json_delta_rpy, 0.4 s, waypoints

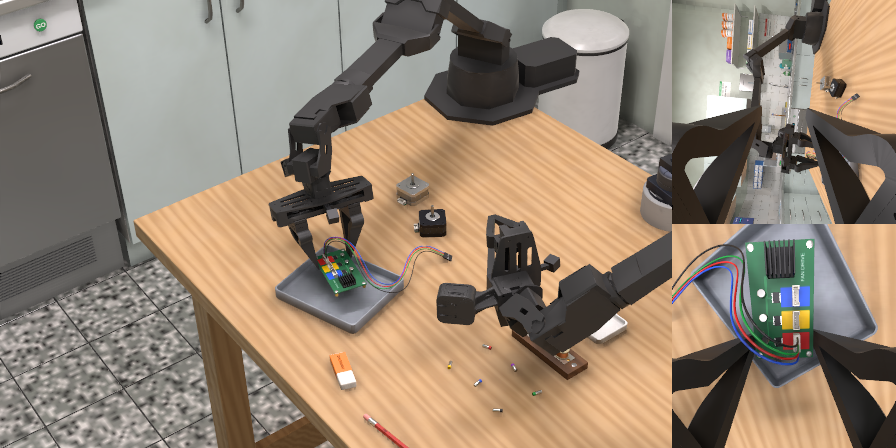R 542 -123 866, -1 22 -98, 100 -7 -2, 49. L 392 77 983, -23 -97 1, -3 0 -100, 40. Camera 1062 1082 1907, -32 -73 -60, -90 44 -5

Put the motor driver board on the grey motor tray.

{"right": {"position": {"x": 1.9, "y": 0.1, "z": -9.2}, "rotation": {"roll": -0.2, "pitch": -0.3, "yaw": 0.7}, "grip": 0.59}, "left": {"position": {"x": -0.1, "y": 0.0, "z": 0.0}, "rotation": {"roll": 0.0, "pitch": 0.0, "yaw": 0.2}}}
